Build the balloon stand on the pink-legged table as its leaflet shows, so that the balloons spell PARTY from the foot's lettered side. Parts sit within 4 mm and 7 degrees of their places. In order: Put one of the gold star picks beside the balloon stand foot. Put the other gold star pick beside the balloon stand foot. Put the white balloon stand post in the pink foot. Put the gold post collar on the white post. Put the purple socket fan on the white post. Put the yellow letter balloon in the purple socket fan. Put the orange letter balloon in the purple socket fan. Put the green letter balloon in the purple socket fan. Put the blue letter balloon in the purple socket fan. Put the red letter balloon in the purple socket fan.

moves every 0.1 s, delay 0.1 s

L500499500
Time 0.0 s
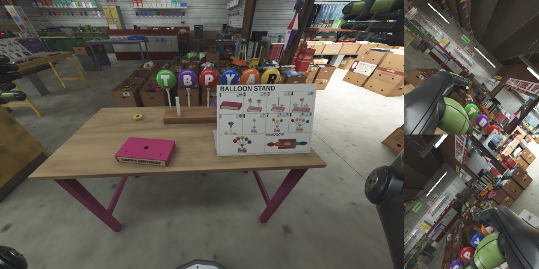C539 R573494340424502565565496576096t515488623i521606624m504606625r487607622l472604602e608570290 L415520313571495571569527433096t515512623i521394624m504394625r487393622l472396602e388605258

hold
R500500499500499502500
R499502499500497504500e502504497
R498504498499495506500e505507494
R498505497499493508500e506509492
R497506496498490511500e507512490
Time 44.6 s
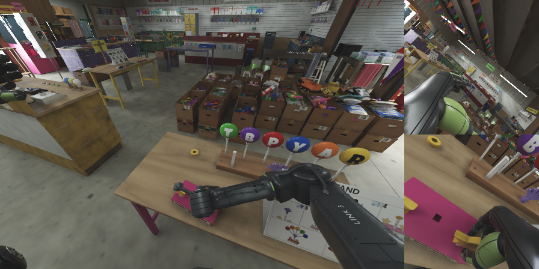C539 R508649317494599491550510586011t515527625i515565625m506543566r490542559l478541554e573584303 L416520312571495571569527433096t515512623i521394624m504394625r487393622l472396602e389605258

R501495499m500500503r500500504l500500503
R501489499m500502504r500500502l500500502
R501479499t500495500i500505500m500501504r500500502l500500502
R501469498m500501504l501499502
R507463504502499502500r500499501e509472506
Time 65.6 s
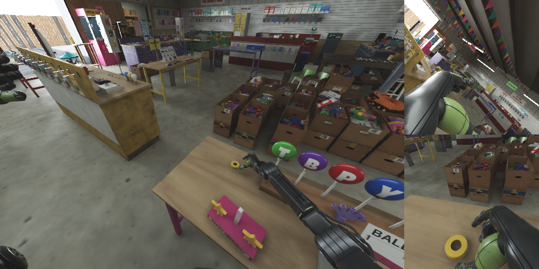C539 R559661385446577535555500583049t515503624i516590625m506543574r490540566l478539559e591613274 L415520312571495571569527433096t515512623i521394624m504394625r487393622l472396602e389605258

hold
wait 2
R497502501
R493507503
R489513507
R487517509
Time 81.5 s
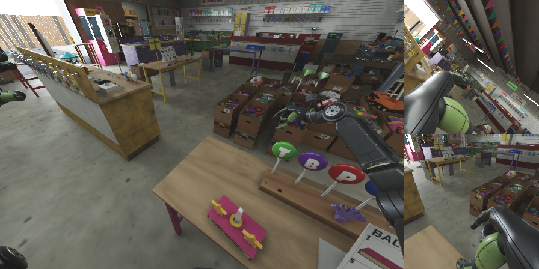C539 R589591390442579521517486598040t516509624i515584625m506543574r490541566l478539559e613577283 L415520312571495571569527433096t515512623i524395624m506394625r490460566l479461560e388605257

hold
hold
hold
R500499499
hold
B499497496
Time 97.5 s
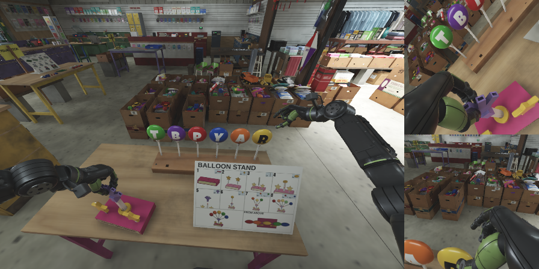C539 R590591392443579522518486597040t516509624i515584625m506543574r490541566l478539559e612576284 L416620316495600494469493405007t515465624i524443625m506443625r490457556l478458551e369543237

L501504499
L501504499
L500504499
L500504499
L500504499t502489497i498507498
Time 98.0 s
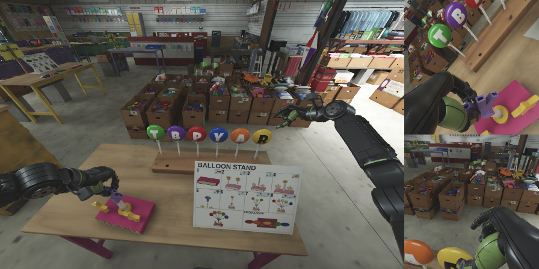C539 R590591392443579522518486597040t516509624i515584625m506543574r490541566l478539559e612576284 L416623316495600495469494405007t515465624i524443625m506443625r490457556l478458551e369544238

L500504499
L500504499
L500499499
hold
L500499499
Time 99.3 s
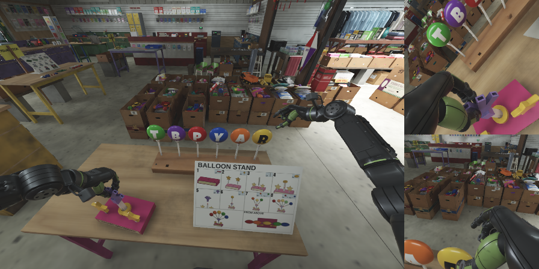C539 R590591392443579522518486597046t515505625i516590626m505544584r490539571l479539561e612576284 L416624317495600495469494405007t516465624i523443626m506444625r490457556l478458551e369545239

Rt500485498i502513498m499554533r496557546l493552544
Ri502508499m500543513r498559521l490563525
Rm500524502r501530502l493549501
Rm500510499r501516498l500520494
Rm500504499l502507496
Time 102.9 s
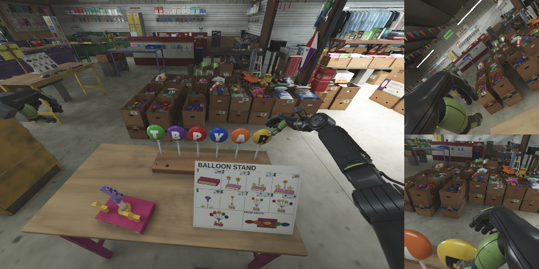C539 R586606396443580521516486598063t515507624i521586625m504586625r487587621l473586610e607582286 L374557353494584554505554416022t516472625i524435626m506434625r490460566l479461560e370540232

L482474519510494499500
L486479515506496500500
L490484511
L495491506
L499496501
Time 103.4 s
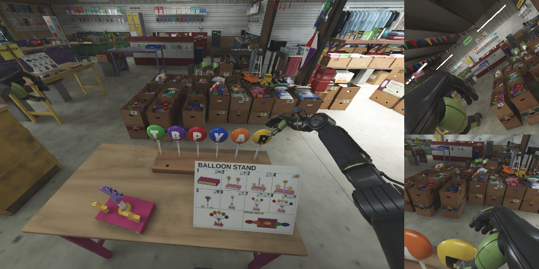C539 R586606396443580521516486598063t515507624i521586625m504586625r487587621l473586610e607582286 L365546362491577563512564424022t516472625i524435626m506434625r490460566l479461560e369549241

hold
hold
hold
hold
hold
L502498499
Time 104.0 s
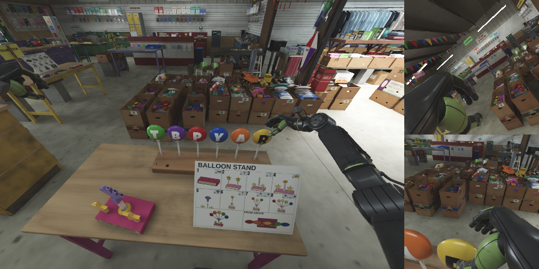C539 R586606396443580521516486598063t515507624i521586625m504586625r487587621l473586610e607582286 L365546363491577563511564424022t516472625i524435626m506434625r490460566l479461560e369549241

hold
hold
hold
R499503497501501501500
R496508495502501501500
R492514494502501500500
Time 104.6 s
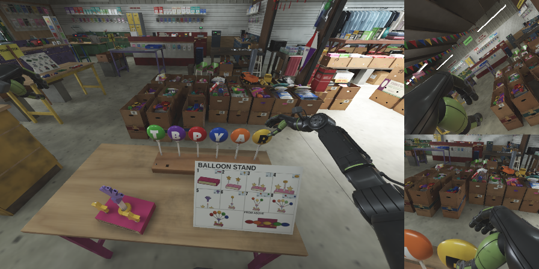C539 R586606395443579522517486598064t515507624i521586625m504586625r487587621l473586610e607583286 L365546363491577563511564424022t516472625i524435626m506434625r490460566l479461560e369549241

R488518495502501500500
R488517497
R492512499t500505500i500494500m500495500r500495500l500500499
R495506500l500500499
R497503499m500495500r500495500
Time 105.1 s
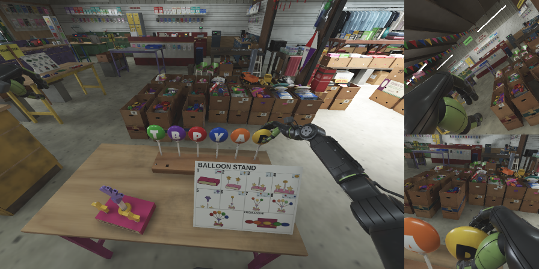C539 R581615394443579524518483597062t515508624i521585625m504585625r487586621l473586610e607588283 L365546363491577563511564424022t516472625i524435626m506434625r490460566l479461560e369549241

Rt500504500i500495500m500495500r500495500
Rt500504500i500495500m500495500r500495500l499503498 L501498498
R501499499t500504500i500495500m500495500r500495500l499503498
Rt500504500i500495500m500495500r500495500l499508498
Rt500504500i500495500m500495500r500495500
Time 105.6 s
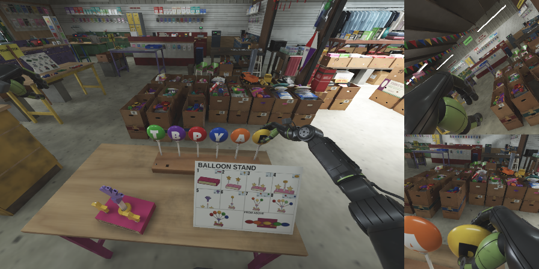C539 R580616394443579524518483597046t515515624i521576625m504577625r488578621l474582611e606589283 L365546363491577563511564424022t516472625i524435626m506434625r490460566l479461560e369549241

Rt500504500i500496500m500495500r500495500
Rt500499500i500501500m500495500r500495500
Rt500503500i500499500m499500500r500495500
Rt500509499i500497500m500500499r500499500
Rt500515498i500494499m500499499
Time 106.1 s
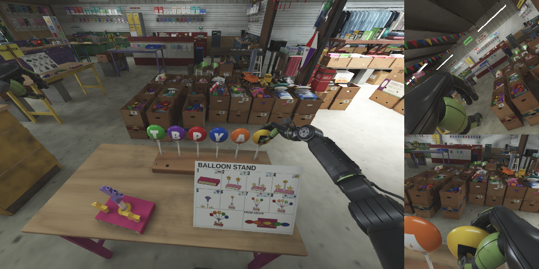C539 R580616394443579524518483597043t515515625i521574625m504572626r487571622l473590609e606589283 L365546363491577563511564424022t516472625i524435626m506434625r490460566l479461560e369549241

Ri500494499m500498499r500498499
Rt501514497i500492498m500496499
Rt501513498
R502499498
Ri500493499
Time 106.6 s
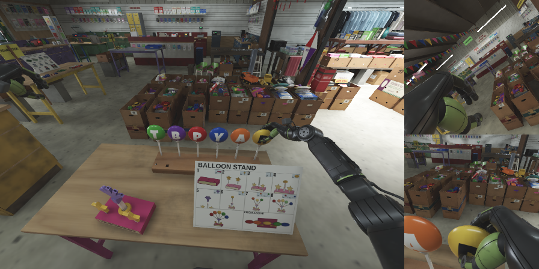C539 R580616394443579524518483597039t515517624i521572625m504572625r487572621l473590609e606589283 L365546363491577563511564424022t516472625i524435626m506434625r490460566l479461560e369549242

Rr500498500
hold
hold
R501492499
R501484499t500512498i500494499
R501474499t500511499
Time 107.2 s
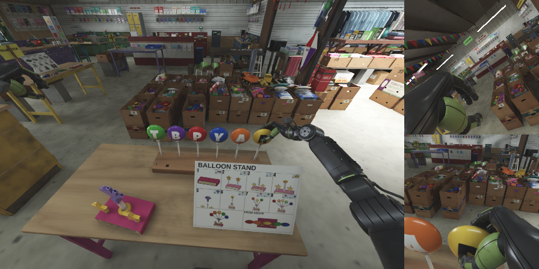C539 R580614394443579524518483597039t515517624i521572625m504572625r487571622l473590609e607589283 L365546363491577563511564424022t516472625i524435626m506434625r490460566l479461560e369549241

R499466498m500498500e507484503
R488460494500502500500t500510499i500495499
R475459489500504500500
R467461485500505500500
R464464484500505500500
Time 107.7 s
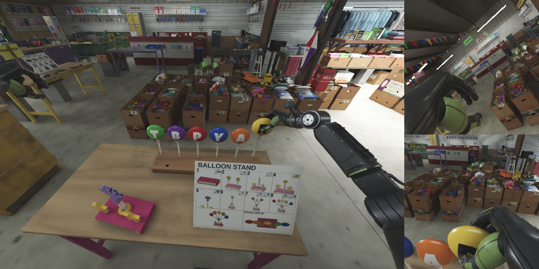C539 R572595391445579526522483596040t515517625i521572625m504572625r487571622l473590609e611582282 L365546363491577563511564424022t516472625i524435626m506434625r490460566l479461560e369549241

R462466485500504501500
R460468485500504501500
R460469484500505500500
R460471484500505500500
R458471484500504501500
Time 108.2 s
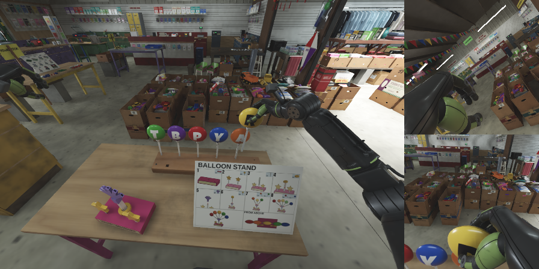C539 R549576382447579532532483593040t515517625i521572625m504572625r487571622l473590609e608577287 L365546363491577563511564424022t516472625i524435626m506434625r490460566l479461560e369549242

R457473484500504501500
R456475484500505500500e477488521
R455476483500505500500e474486522
R455477483500505500500e471485522
R455480483500505500500
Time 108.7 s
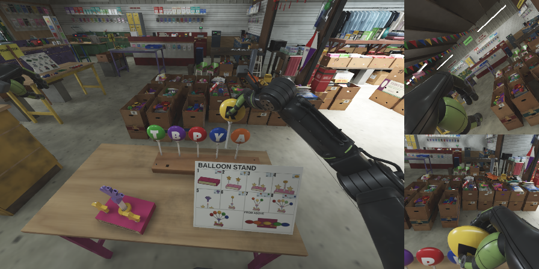C539 R527564374450578537539483590040t515517625i521572625m504572625r487571622l473590609e598572296 L365546363491577563511564424022t516472625i524435626m506434625r490460566l479461560e369549241

R454481483501505500500
R453483484500505500500
R452485484500505500500e458480517
R452487483500505500500e459471514
R452489483500506500500e460466510
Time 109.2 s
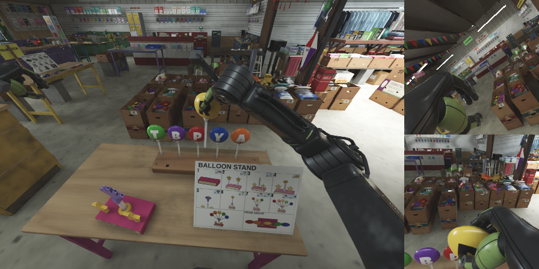C539 R501556366454578542548483586040t515517625i521572625m504572625r487571622l473590609e578564306 L365546363491577563511564424022t516472625i524435626m506434625r490460566l479461560e369549241

R452491484500506500500e457467507 Le500501501
R452493484501506500500e454466503 L501498498501500500500
R452497484500506500500e454463498 L502499499e500504502
R458499486500506500500e458465494
R465502488500505500500e462473492
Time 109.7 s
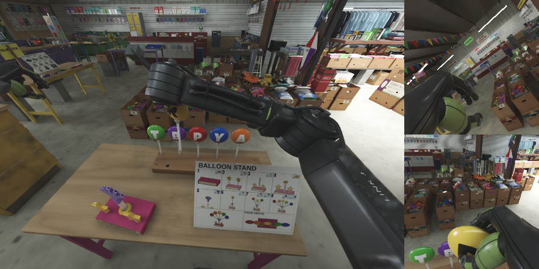C539 R473553357460578547559483579040t515517625i521572625m504572625r487571622l473590609e551541308 L366546363491577563511564424022t516472625i524435626m506434625r490460566l479461560e369550242

R475503491500504500500e471480492
R485504494500503500500e480486493
R494502497e489492496
hold
hold
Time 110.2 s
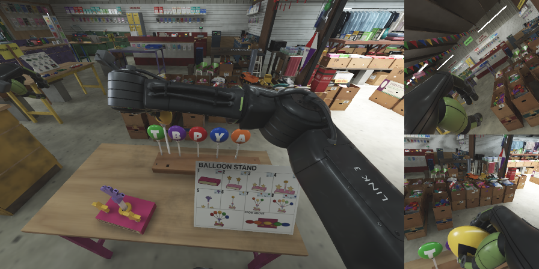C539 R465555355462578549563482576040t515517625i521572625m504572625r487571622l473590609e543535305 L366546363491577564511564424022t516472625i524435626m506434625r490460566l479461560e370550242

R501499498
hold
hold
hold
hold
hold
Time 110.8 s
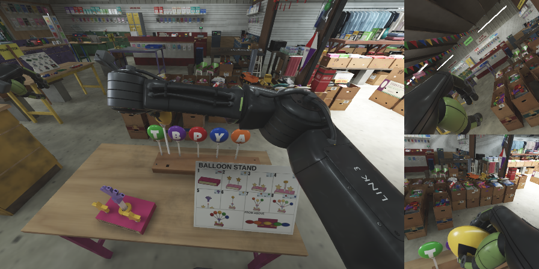C539 R464555355462578549562482576040t515517625i521572625m504572625r487571622l473590609e543535305 L366546363491577564511564424022t516472625i524435626m506434625r490460566l479461560e370550242

R501499498 B497502505
B490507518
B479513536
B470519551
B465522559
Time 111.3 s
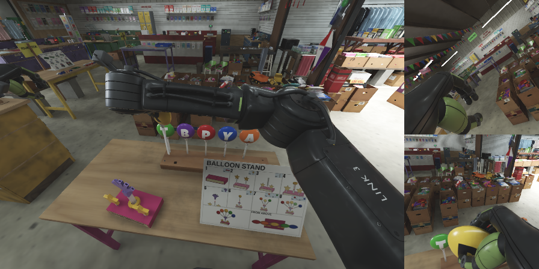C539 R463556353462578549562483576040t515517625i521572625m504572625r487571622l473590609e543535303 L365546362491577563511564424022t516472625i524435626m506434625r490460566l479461560e369549242

R499497495 B463523561
B467520554
B476515541
B487508523
hold
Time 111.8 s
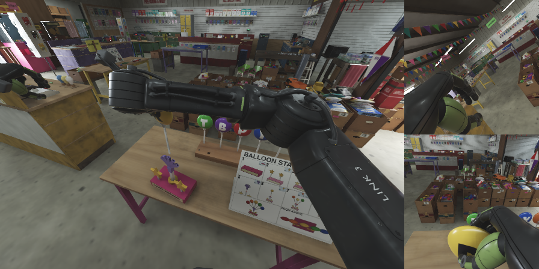C538 R466555355462578550562482576040t515517625i521572625m504572625r487571622l473590609e547535308 L367546363491576564512565425022t516472625i524435626m506434625r490460566l479461560e372550246

hold
hold
hold
R496497494501500500500
R498497494
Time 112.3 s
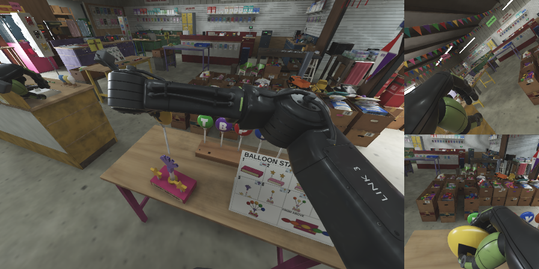C539 R464555354462578549562483576040t515517625i521572625m504572625r487571622l473590609e542535304 L366546363491577563511564424022t516472625i524435626m506434625r490460566l479461560e369550241

hold
hold
hold
hold
R499502499500498500500
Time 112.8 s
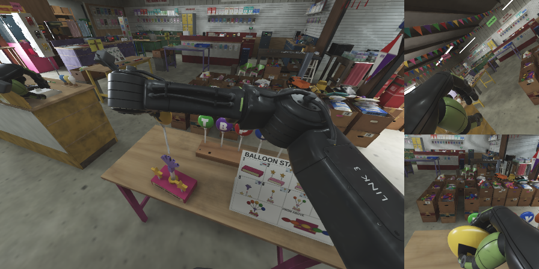C539 R465555355462578550563482576040t515517625i521572625m504572625r487571622l473590609e543535305 L366546363491577564511564424022t516472625i524435626m506434625r490460566l479461560e369550242

R497505500500495499500e501499500
R497507502499494499500e503496499
R498506503499494500500e503495499
R500505503500496500500e502498500
R501503501500497500500e500498500
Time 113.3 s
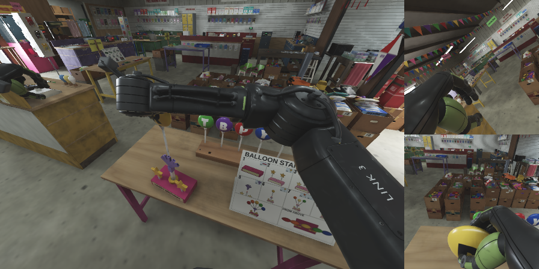C539 R463559356458579545555483581040t515517625i521572625m504572625r487571622l473590609e545534305 L366546363491577564511564424022t516472625i524435626m506434625r490460566l479461560e370550242

R500501499e499498499
hold
hold
hold
hold
R502500498
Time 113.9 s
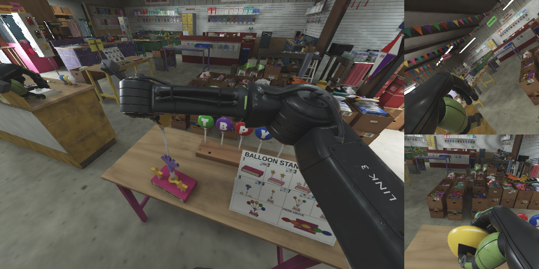C539 R462559356458579544554483582040t515517625i521572625m504572625r487571622l473590609e545533305 L366546363491577564511564424022t516472625i524435626m506434625r490460566l479461560e370550242

R501502497
R501503498
R501504499
R501503499
R501502499
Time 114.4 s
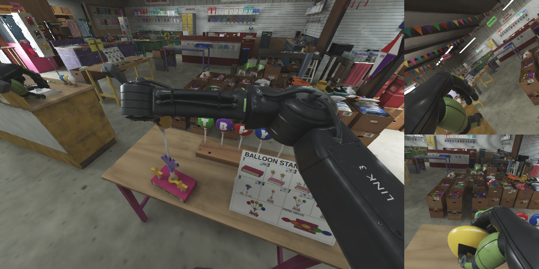C539 R462561356458579544554483582040t515517625i521572625m504572625r487571622l473590609e545534305 L366546363491577564511564424022t516472625i524435626m506434625r490460566l479461560e370550242

R501501499
R501501498
R501502498
R502503499
R502503499
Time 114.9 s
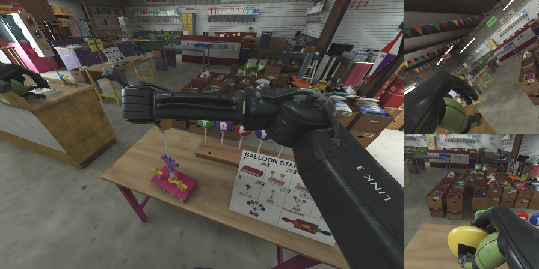C539 R462563356458579544554483582040t515517625i521572625m504572625r487571622l473590609e545535306 L366546363491577564511564424022t516472625i524435626m506434625r490460566l479461560e369550242

R501503499
R501503499
R501503499
R501504499
R501504499
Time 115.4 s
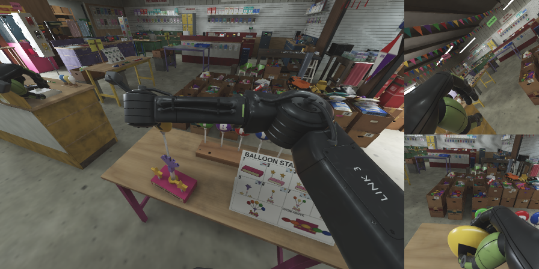C539 R462565356458579544554483582040t515517625i521572625m504572625r487571622l473590609e545536306 L366546363491577564511564424022t516472625i524435626m506434625r490460566l479461560e370550242

R502504499
R502503498
R501503498
R501503499
R501503499
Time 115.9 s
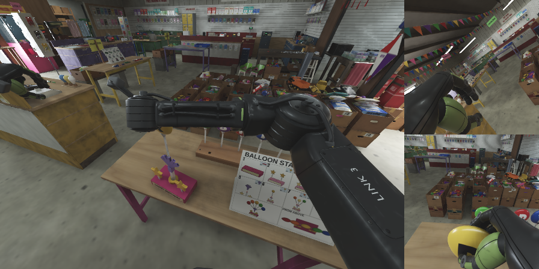C539 R462568356458579544554483582040t515517625i521572625m504572625r487571622l473590609e545538306 L366546363491577564511564424022t516472625i524435626m506434625r490460566l479461560e369550242

R501503499
hold
R501498498
hold
hold
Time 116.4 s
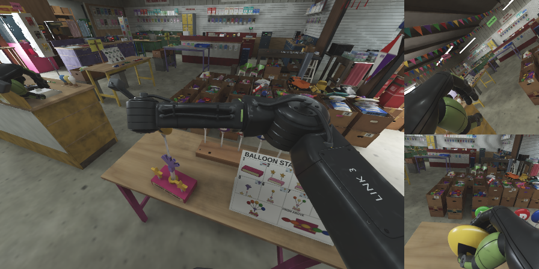C539 R462568356458579544554483582040t516518625i521572625m504572625r487571622l473590609e545538307 L366546363491577564511564424022t516472625i524435626m506434625r490460566l479461560e369550242

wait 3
Rt499505499i499497499r501499500
Rt500501500i500499500m500499500r500499500
Rt500498500i500502500m500502500r500502500l500502499
Rt500496500i501504500m500505500r500504500l500504499
Rt500493500i500509500m500511500r500511500l500507497
Rt499494500i500508500m500509500r500510500l500504498
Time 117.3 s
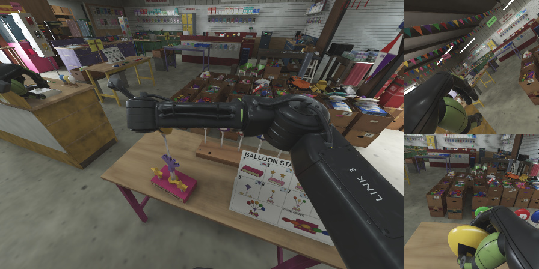C539 R462568356458579544554483582044t516515625i521574625m504574625r487573622l473591609e545538306 L366546363491577564511564424022t516472625i524435626m506434625r490460566l479461560e370550242

Rt499498500l500499500
Rl500494502
R503496498l500492502
R506491496l500492502
R510484492t500496500i500504500m500504500r500504500l500499501
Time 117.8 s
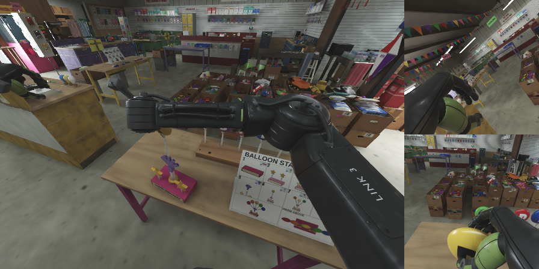C539 R462568356458579544554483582056t515511625i521582625m504583625r487583622l473590608e546538306 L366546363491577564511564424022t516472625i524435626m506434625r490460566l479461560e370550242

R515476489l500500501e512484497
R524473489499499500500l500502500e521480496
R537476493e534485497
R547484498500499500500l500501499e543492497
R552492503500498500500l500502499e548500496
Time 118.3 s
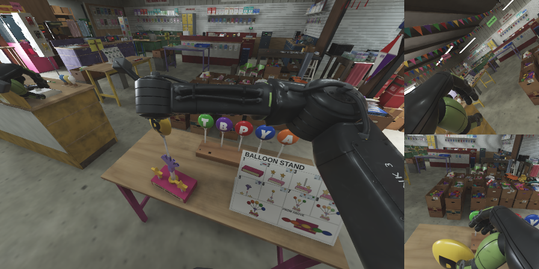C539 R473557352457579544553483583064t515507625i521586625m504586625r487586622l473587610e557531305 L366546363491577564511564424022t516472625i524435626m506434625r490460566l479461560e370550242

R553499506l499503499e549505494
R552503508499499500500l499504499e548509492
R551505508499499500500e546511489
R551506509499498500500e546513486
R551508509l500501500e544513483
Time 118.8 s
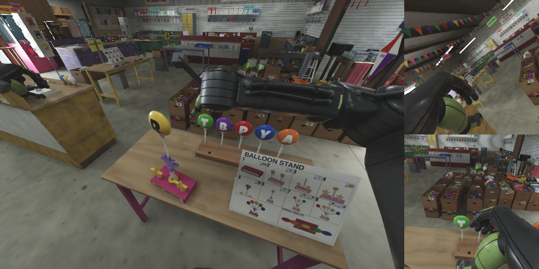C539 R503557357456579542551484585064t515507625i521586625m504586625r487586622l472589609e589535300 L366546363491577564511564424022t516472625i524435626m506434625r490460566l479461560e369550241

R551509510500499501500l500499500e540513481
R550510511e538514479
R551511511500499500500e536515477
R551512511e533515476
R550513511500499500500e529515476
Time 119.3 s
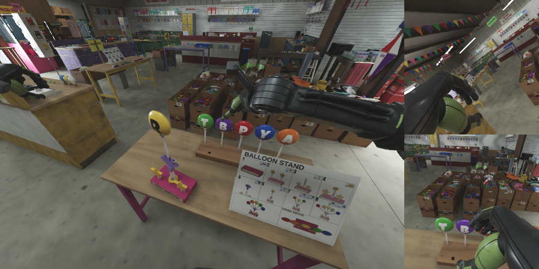C539 R528562363455579541549484586064t515507625i521586625m504586625r487586622l472589609e607541290 L365546363491577564511564424022t516472625i524435626m506434625r490460566l479461560e369550242

R549514512500499500500e526514476
R549515512499499500500e522512477
R549516512499499501500e519511478
R548516512500499501500
R549516513500499500500
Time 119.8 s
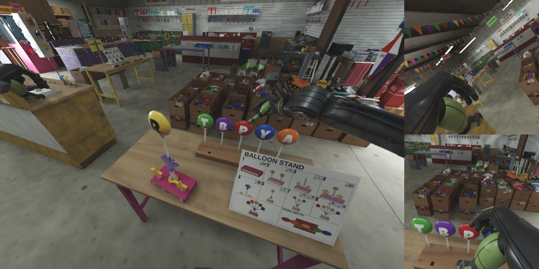C539 R554570370454580539547485587064t515507625i521586625m504586625r487586622l472589609e620548278 L365546363491577564511564424022t516472625i524435626m506434625r490460566l479461560e369550242

R548518513500499500500
R548519513500499500500
R547519513500499500500
R546520513e503504494
R546521513500499500500
